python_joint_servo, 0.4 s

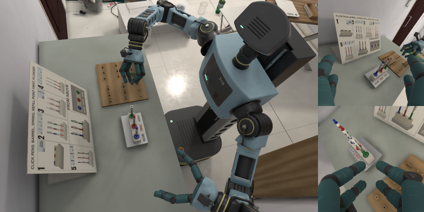R joints 68 62 -53 120 -79 65 -79, 464 -106 180, 27 67 -70, 73 -61 -31, 15, tips 18 -16 131, 19 16 131, -19 16 131, -19 -16 131. L joints 21 45 37 117 -77 93 -92, 434 320 307, 61 -73 -30, -66 -68 32, 112, tips 19 66 131, 19 -66 131, -19 -66 131, -19 66 131. Torso joints 540. Base. Camera 556 362 875, -23 -41 -88, -96 27 12
right.servo_j([1.191, 1.090, -0.926, 2.091, -1.379, 1.140, -1.383])
right.gripper.move(0.015)
right.move_thumb(0.018, -0.016, 0.131)
right.move_index(0.019, 0.016, 0.131)
right.move_middle(-0.019, 0.016, 0.131)
right.move_ring(-0.019, -0.016, 0.131)
left.servo_j([0.359, 0.784, 0.644, 2.046, -1.352, 1.624, -1.598])
left.gripper.move(0.112)
left.move_thumb(0.019, 0.066, 0.131)
left.move_index(0.019, -0.066, 0.131)
left.move_middle(-0.019, -0.066, 0.131)
left.move_ring(-0.019, 0.066, 0.131)
torso.move(0.540)
base.move(0.000, 0.000, 0.000)

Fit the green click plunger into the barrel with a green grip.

right.servo_j([1.337, 1.062, -1.065, 1.960, -1.501, 1.620, -0.947])
right.move_index(0.019, 0.015, 0.131)
